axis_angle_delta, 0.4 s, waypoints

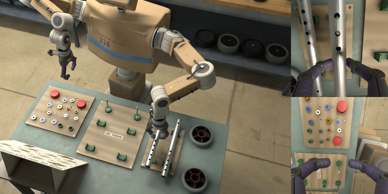R 336 -121 256, 0 0 -100, -99 -17 0, 32, tips 0 -25 130, 0 24 131. L 373 380 93, 1 0 -100, 17 -99 1, 21, tips 0 19 145, 0 -19 146. Base. Camera 1011 622 1344, -53 -26 -81, -45 89 1

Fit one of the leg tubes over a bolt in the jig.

right position: 0.0 0.0 0.0; rotation: -0.55 -0.53 -0.65 0.4; gripper: 3.2; thumb: 0.0 0.0 0.0; index: 0.0 0.1 0.0
left position: 1.2 -6.2 4.8; rotation: 0.04 0.94 -0.34 0.4; gripper: 0.7; thumb: 0.0 -2.8 -1.4; index: 0.0 4.0 -2.4
base: 0.0 0.0 -0.1
